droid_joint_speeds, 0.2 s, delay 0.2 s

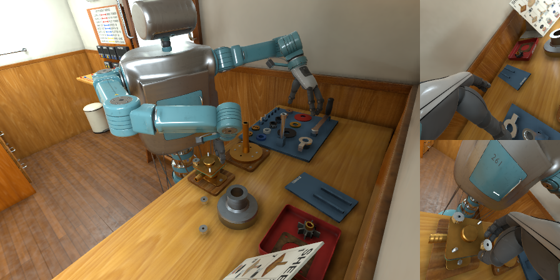R joints 97 3 -95 68 -53 90 81, 413 32 942, 0 1 -100, -95 30 0, 32, tips 15 23 124, 24 70 126, 7 70 125. L joints 121 86 -98 128 75 -73 45, 444 356 1052, 0 0 -100, -100 0 0, 96, tips 15 12 123, 24 -106 124, 6 -106 125. Torso joints 278. Base. Camera 959 -231 1397, -78 33 -54, 44 89 -9

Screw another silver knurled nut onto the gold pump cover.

[0.10, -0.53, -0.18, -0.28, -0.53, 0.73, -1.76, 0.67, 0.000, 0.000, 0.000, 0.000, 0.000, 0.000, 0.000, 0.000, 0.000, 0.00, 0.00, 0.00, 0.00, 0.00, 0.00, 0.00, 0.00, 0.000, 0.000, 0.000, 0.000, 0.000, 0.000, 0.000, 0.000, 0.000, 0.000, 0.000, 0.000, 0.00]
